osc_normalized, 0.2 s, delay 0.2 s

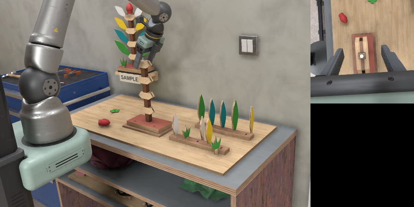R 516 28 289, 0 49 -87, 100 1 0, 71. Base. Camera -467 -902 593, 70 63 -33, 65 -76 -8

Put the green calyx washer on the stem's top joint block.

[0.006, -0.023, 0.128, -0.016, -0.001, 0.035, -0.28, 0.000, 0.000, 0.000]
